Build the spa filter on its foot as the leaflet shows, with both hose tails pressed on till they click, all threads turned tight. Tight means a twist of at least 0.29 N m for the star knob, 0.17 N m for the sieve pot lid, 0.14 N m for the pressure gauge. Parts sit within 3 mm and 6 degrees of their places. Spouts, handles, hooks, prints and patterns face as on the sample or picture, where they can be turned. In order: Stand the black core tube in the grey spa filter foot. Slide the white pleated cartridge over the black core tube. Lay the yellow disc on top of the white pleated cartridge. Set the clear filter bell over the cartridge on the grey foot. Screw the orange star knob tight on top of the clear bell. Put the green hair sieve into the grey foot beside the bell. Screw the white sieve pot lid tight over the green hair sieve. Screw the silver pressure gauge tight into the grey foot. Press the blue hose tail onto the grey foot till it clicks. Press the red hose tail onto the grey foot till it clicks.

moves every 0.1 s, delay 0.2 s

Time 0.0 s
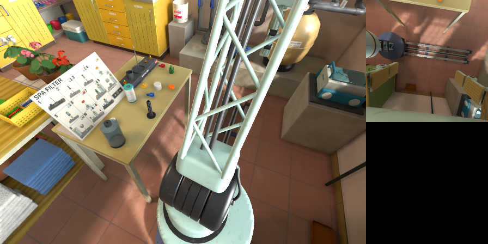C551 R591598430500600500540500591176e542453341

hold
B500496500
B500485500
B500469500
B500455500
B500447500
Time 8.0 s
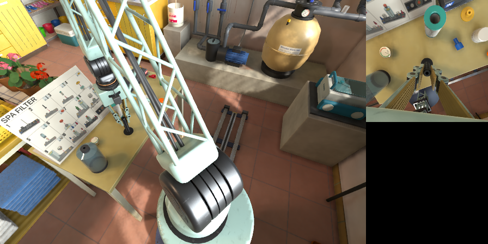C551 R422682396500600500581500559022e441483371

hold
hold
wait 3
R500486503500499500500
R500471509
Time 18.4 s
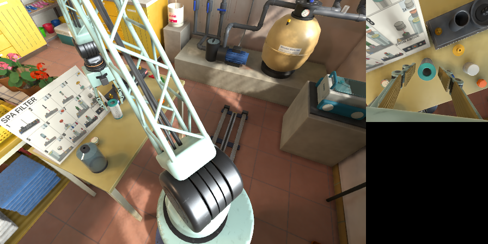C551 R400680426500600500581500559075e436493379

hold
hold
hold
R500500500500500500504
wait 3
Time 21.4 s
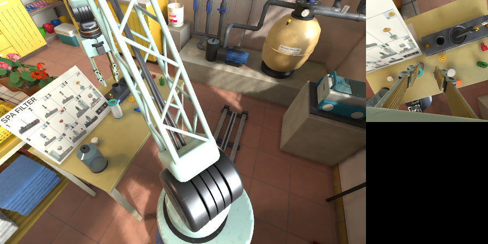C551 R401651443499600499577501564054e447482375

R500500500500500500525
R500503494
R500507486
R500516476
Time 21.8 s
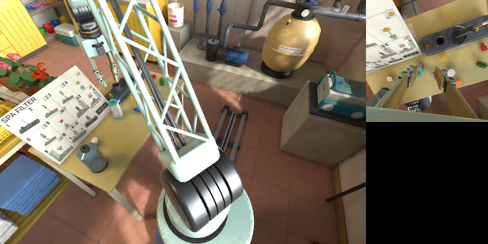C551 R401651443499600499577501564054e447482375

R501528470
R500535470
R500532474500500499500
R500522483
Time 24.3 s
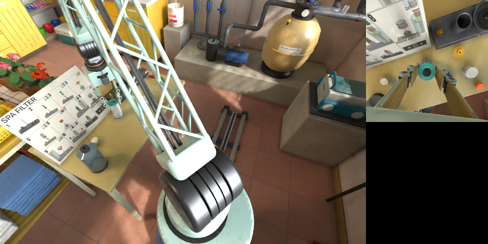C551 R401680427500600500577500564054e436493380

hold
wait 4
R500500500500500500496
hold
hold
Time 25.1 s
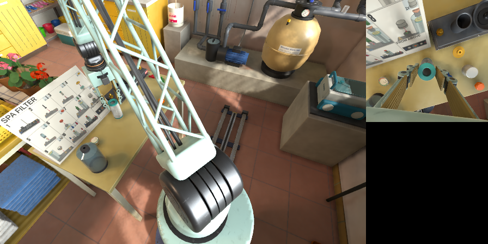C551 R401680427500600500577500564057e436493380

hold
hold
hold
R500500500500500500504
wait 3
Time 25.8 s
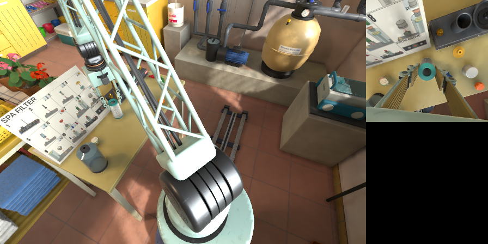C551 R401680427500600500577500564053e436493380

hold
hold
R500500500500500500496
hold
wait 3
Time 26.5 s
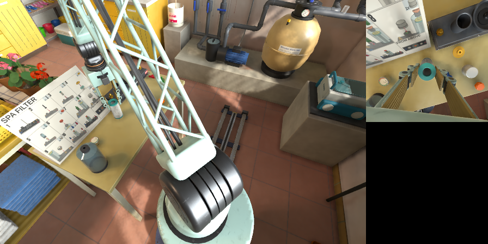C551 R401680427500600500577500564053e436493380

hold
R500500500500500500504
hold
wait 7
R500500500500500500495
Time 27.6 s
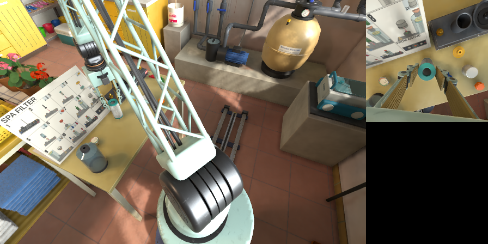C551 R401680427500600500577500564057e436493380

hold
hold
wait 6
R500486502
R500470505500499500500
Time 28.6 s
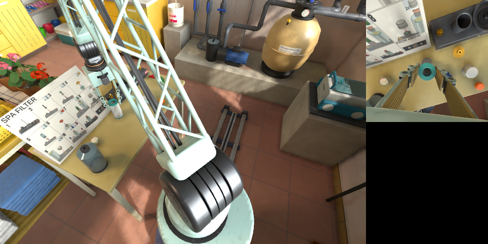C551 R401680427500600500577500564052e436493380

R500454514
R500448524500498500500
R501449535
R502452543500498500500
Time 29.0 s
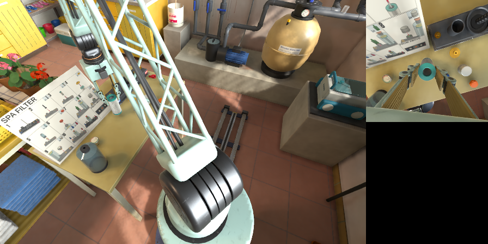C551 R400669429500600500577500564052e440487376

R501459550
R501462553500498500500
R502464555
R502465555
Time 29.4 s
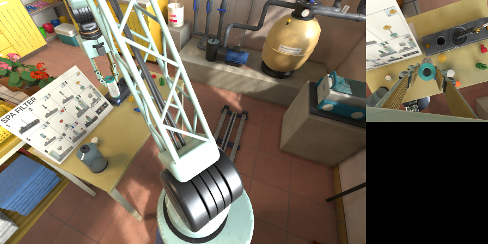C551 R401650445500600500575500566052e448482375

R501465555501498500500
R501465555
R501465556
R502467555502499500500
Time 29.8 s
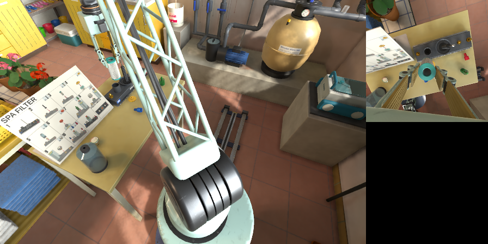C551 R402634467500600499573501568052e452486382

R502475552502498500500
R501487545
R501501530501499500500
R501509515
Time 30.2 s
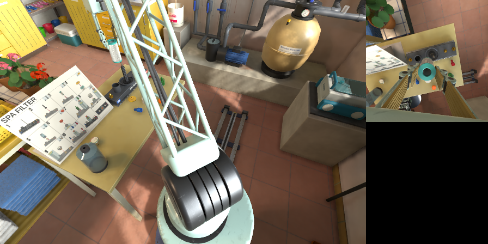C551 R402621489500600499572501570052e453494392

R500509506
R499504502502500500500
hold
hold
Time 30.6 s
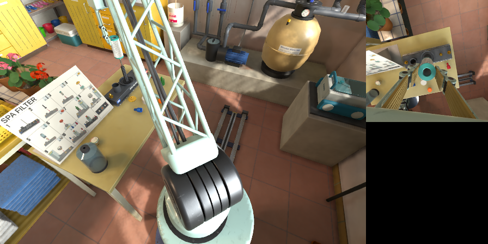C551 R403622497500600498571501570052e453501398

hold
R500514500
R500527500
R500538500
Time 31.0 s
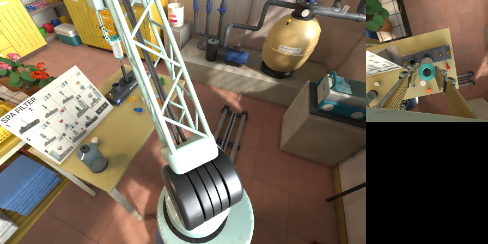C551 R403622497500600500571500570052e452500397

R501536500499500501500
R501528500
R501524501
R500524500
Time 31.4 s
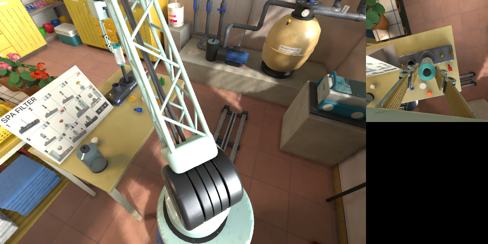C551 R403635497500600499571501570052e451505400

R500529500
R500539500
R500544500
R500545500
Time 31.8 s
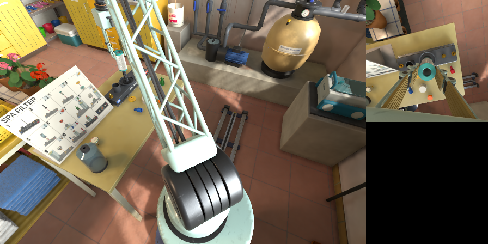C551 R403646497499600499571501570052e450509403

R500541500
R500529500
R500518500
R500507500
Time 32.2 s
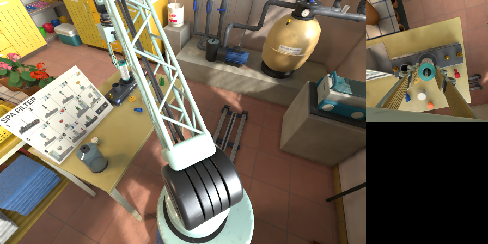C551 R403664497499600498571502570052e448518408

hold
R500500499
hold
R500500500500500500515
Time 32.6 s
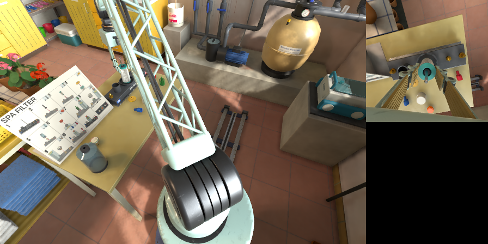C551 R403669497499600499571501570052e447520409

hold
hold
hold
hold
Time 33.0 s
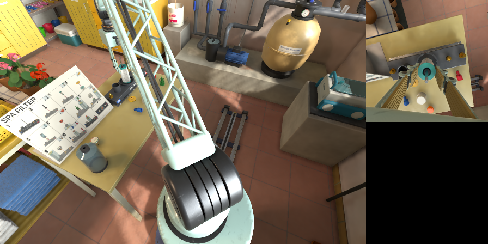C551 R403669497499600499571501570060e447520409

hold
R500485500
R500468500
R500449500
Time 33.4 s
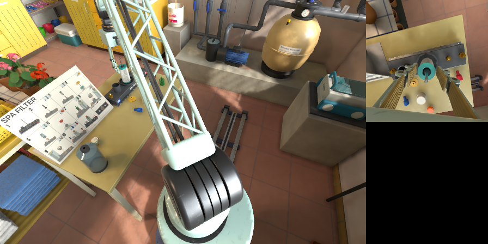C551 R403669497499600499571501570067e447520409

R501446496
R507468480500497499500
R515497461500493499500
R519524449500492499500
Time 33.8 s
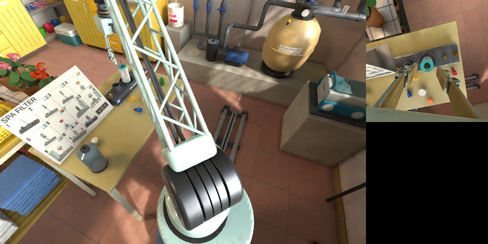C551 R403649496499600500571501570067e450511404

R520533448500492499500
R519541452499492499500
R516549459499492499500
R513556468
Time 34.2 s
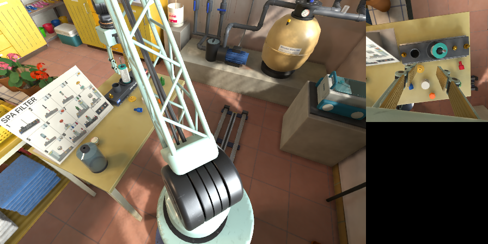C551 R410658476499600502562499578067e452499395

R509559476
R506557486
R503550492
R501535497
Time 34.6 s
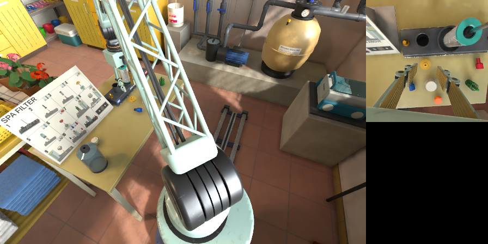C551 R415681464500600501558499581067e449503397

R500521499
R500509500
hold
hold
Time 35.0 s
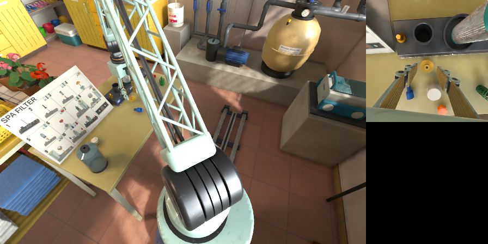C551 R416695463500600500558500581067e446512403

hold
R500508500500500500478
R500515500
R500517501
R499510501
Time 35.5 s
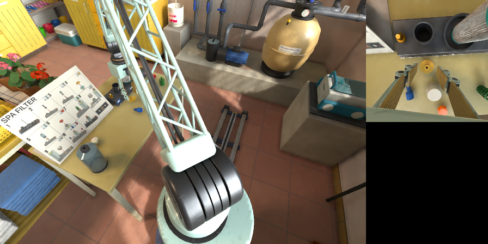C551 R416696463500600501558499581066e446513404

R500504500
hold
hold
hold
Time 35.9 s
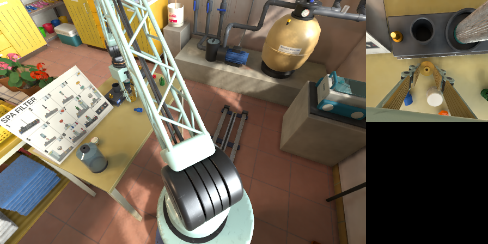C551 R416701463500600500558500581045e445517406

R500500500500499500472
hold
hold
hold
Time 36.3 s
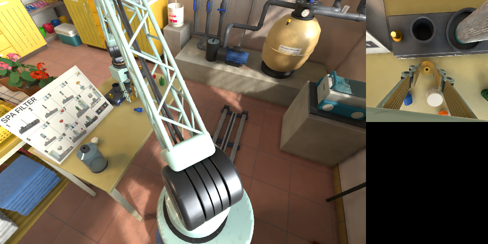C551 R416701463500600500557499582045e445517406

hold
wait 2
R500500500500500500495
hold
hold
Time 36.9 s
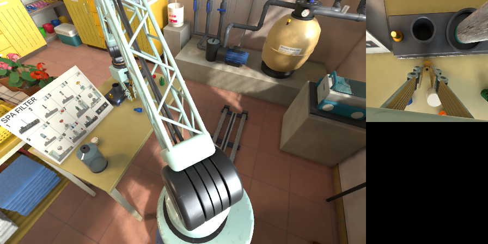C551 R416701463500600500557499582020e445517406

hold
hold
R500487502500501500500
R500472504
R502455510499502500500
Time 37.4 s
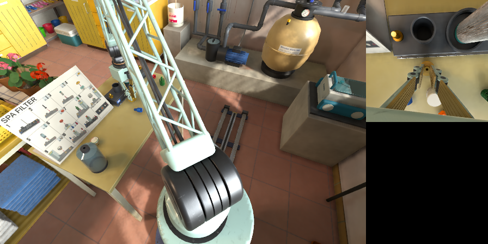C551 R416701463500600500557499582020e445517406

R504448517499502500500
R506445523499502500500
R506444525
R504445528499501500500
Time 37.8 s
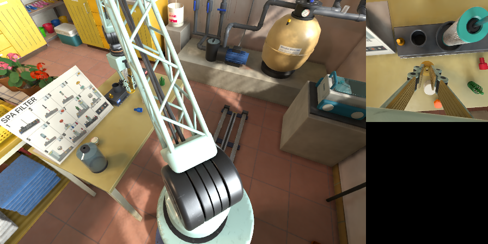C551 R417682468500600500560500580020e449507401

R502446530500502500500
R497447532500502499500
R491449532500502499500
R480453532500502499500
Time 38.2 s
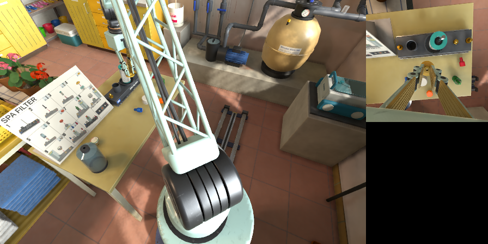C551 R418660479499600500561500579020e456499398

R471460531500503500500
R466475528
R468492524501502500500
R479506515
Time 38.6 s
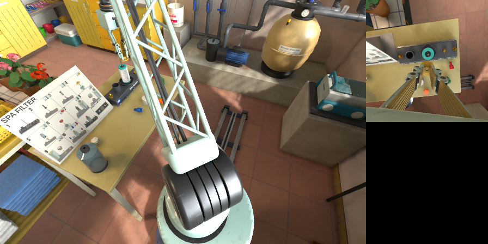C551 R410641492500600499564501577020e455500398

R490511507
R497509502
hold
hold
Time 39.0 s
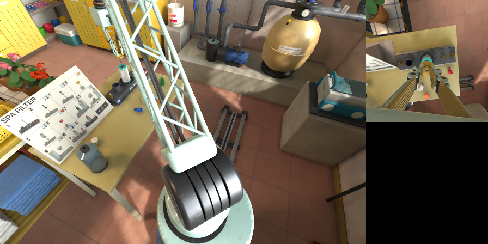C551 R403642497501600499565500576020e450508402

R500500499
R500501499
R500506499
R500511500
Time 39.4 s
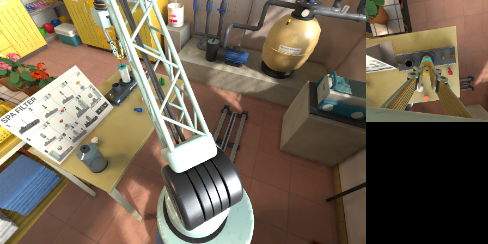C551 R403643497500600500565500576020e450507402

R500519500500500501500
R500524500
R500529500
R500529500
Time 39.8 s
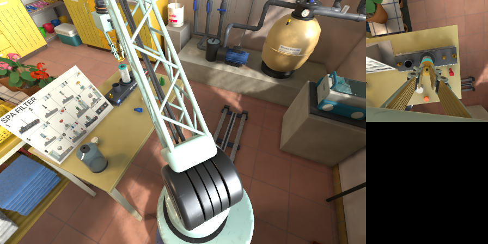C551 R403648497500600500565500576020e450509403

R500523500
R500516500501500500500
hold
R500502499
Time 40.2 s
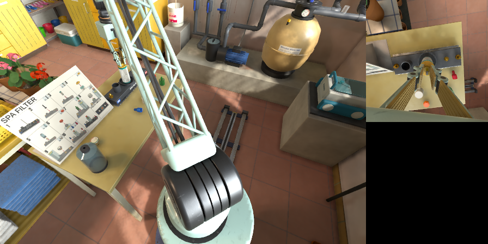C551 R403659497499600500565501576020e448514406

hold
R500500500
R500500500500500500513
hold
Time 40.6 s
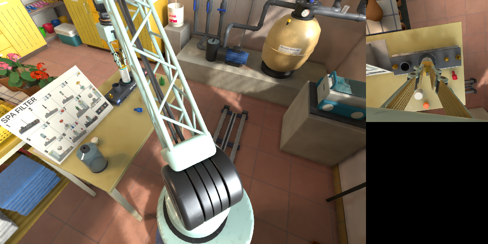C551 R403660497499600501565500576020e448514406

hold
hold
hold
hold
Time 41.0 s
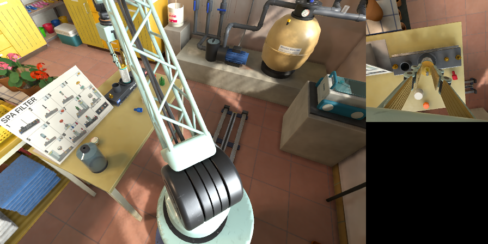C551 R403660497499600501565500576033e448514406

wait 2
R500485500500500500525
R500469499
R500453491500499500500
R499453479499498500500
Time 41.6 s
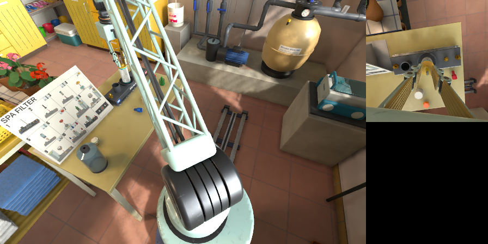C551 R403657497499600501565500576033e449513405

R497466460499498499500
R497483443499498499500
R497500434499498499500
R497504432499498499500
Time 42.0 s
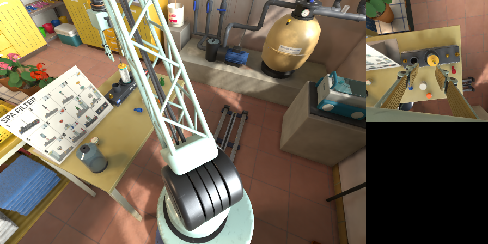C551 R402641486499600501563500578058e451500396

R497507433498498499500
R497507432497498499500
R498507433497498500500
R497507433498498500500
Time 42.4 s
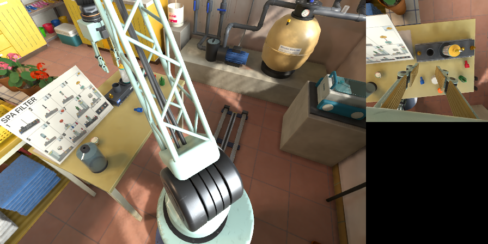C551 R400642459499600502561498579058e450485380

R496507433498498499500
R496508433497498499500
R497507432497497499500
R498507433
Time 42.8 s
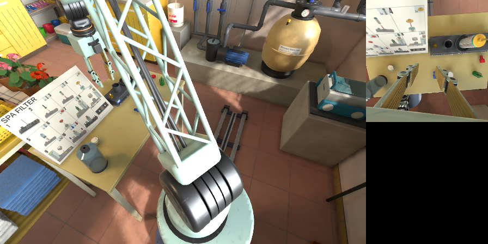C551 R399645431499600503559498581058e449475366

R497507433498498500500
R497508433497498500500
R497508432497498500500
R496508433497498499500
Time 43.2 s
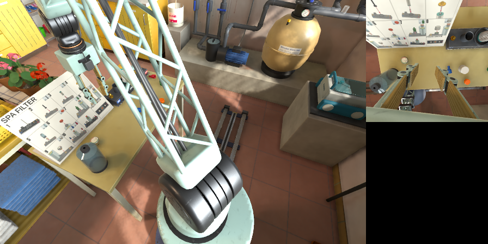C551 R398648404499600503556498583058e446469352

R497507433498498499500
R497507433498498500500
R497507433497498500500
R497508434497497500500
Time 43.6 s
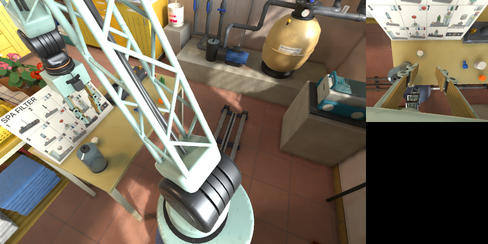C551 R396651377500600503554498584058e442464339

R497508440
R498508449497498500500
R499509466
R499511481
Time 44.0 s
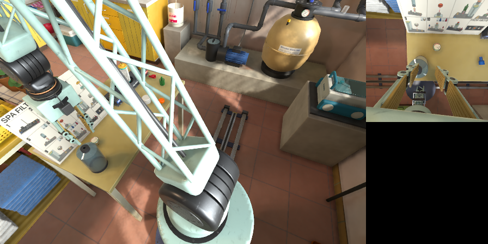C551 R395653352500600503551498586058e438462326

R500507493
R500503498
hold
hold
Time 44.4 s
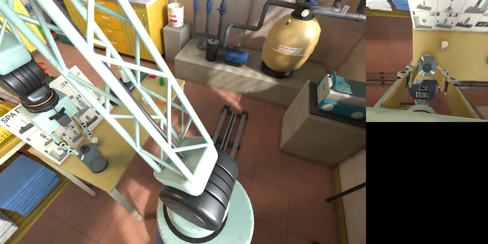C551 R394656344500600501550499586058e434463322

R500510500
R501518500
R501520501
R501513501
